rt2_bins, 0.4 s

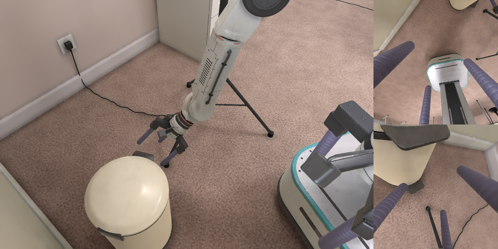R 676 -433 292, 68 -5 -73, 70 -26 67, 116. L 512 45 740, 0 0 -100, 0 -100 0, 116. Camera 764 87 1075, -24 -58 -78, -93 37 1

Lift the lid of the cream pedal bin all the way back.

0 141 126 122 128 128 128 0 128 128 128 128 128 128 0
